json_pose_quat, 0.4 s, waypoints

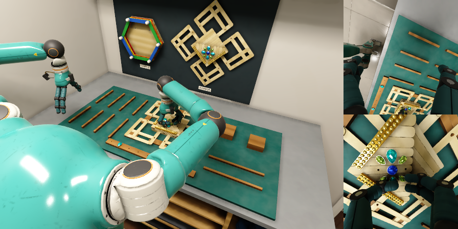R 586 -72 844, 11 -8 -99, 74 -66 14, 11, tips 0 -13 125, 12 15 130, -12 15 130. L 390 338 979, 1 0 -100, 94 33 1, 126, tips 0 88 138, 12 -86 139, -12 -87 139. Base. Camera -139 -399 1507, 73 33 -60, 42 -91 2
{"right": {"position": [0.586, -0.072, 0.844], "rotation": [0.061, 0.910, 0.409, 0.032], "gripper": 0.011, "thumb": [0.000, -0.013, 0.125], "index": [0.012, 0.015, 0.130], "middle": [-0.012, 0.015, 0.130]}, "left": {"position": [0.390, 0.338, 0.979], "rotation": [0.004, 0.577, 0.817, 0.006], "gripper": 0.126, "thumb": [0.000, 0.088, 0.138], "index": [0.012, -0.086, 0.139], "middle": [-0.012, -0.087, 0.139]}, "base": [0.000, 0.000, 0.000]}

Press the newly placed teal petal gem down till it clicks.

{"right": {"position": [0.587, -0.073, 0.834], "rotation": [0.061, 0.910, 0.409, 0.031], "gripper": 0.019, "thumb": [0.000, -0.021, 0.133]}, "left": {"position": [0.392, 0.338, 0.979], "rotation": [0.004, 0.577, 0.817, 0.005]}}
